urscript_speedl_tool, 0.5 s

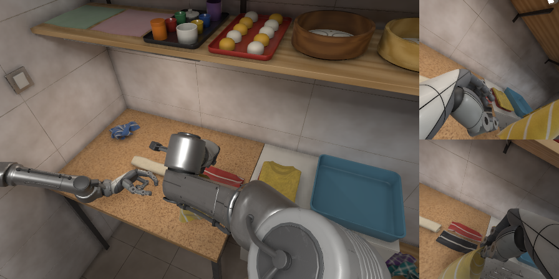R -63 588 488, -15 99 8, 49 0 87, 0, tips 17 42 136, 26 53 135, 8 50 134, -11 46 60. L -265 795 576, 91 24 -33, -34 0 -94, 32, tips 15 -26 134, 25 -75 136, 7 -75 135, -11 -43 71. Base. Camera 1806, -4 69 72, 100 5 0

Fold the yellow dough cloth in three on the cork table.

speedl(in_tool([0.011, 0.011, 0.003, 0.09, -0.03, 0.47]), a=5) # right
rq_move(255) # right
set_thumb([0.000, 0.000, 0.000]) # right
set_index([0.000, 0.000, 0.000]) # right
set_middle([0.000, 0.000, 0.000]) # right
set_ring([0.000, 0.000, 0.000]) # right
speedl(in_tool([0.000, 0.000, 0.000, 0.00, 0.00, 0.00]), a=5) # left
rq_move(176) # left
set_thumb([0.000, 0.000, 0.000]) # left
set_index([0.000, 0.000, 0.000]) # left
set_middle([0.000, 0.000, 0.000]) # left
set_ring([0.000, 0.000, 0.000]) # left
set_base([0.000, 0.000, 0.000])
